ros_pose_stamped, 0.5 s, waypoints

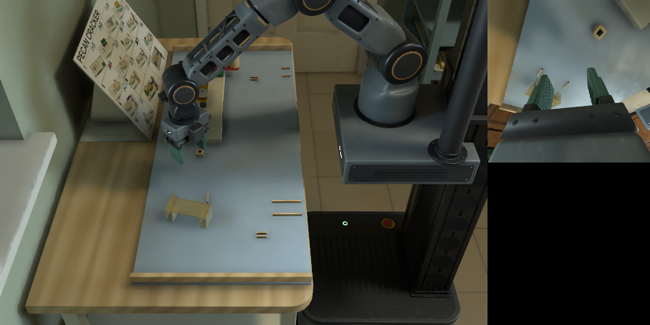R 549 164 105, -1 0 -100, -70 -72 1, 58. Base. Camera 375 1151 1025, 3 -71 -70, -100 -2 -2
pose: {position: {x: 0.5491, y: 0.1642, z: 0.1048}, orientation: {x: 0.927, y: -0.375, z: -0.002, w: 0.003}}
gripper: {position: 0.0580}
base: {forward: 0.0000, left: 0.0000, turn_left: 0.000}

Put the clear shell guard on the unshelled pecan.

pose: {position: {x: 0.5438, y: 0.2860, z: 0.0846}, orientation: {x: 0.989, y: -0.149, z: -0.001, w: 0.001}}
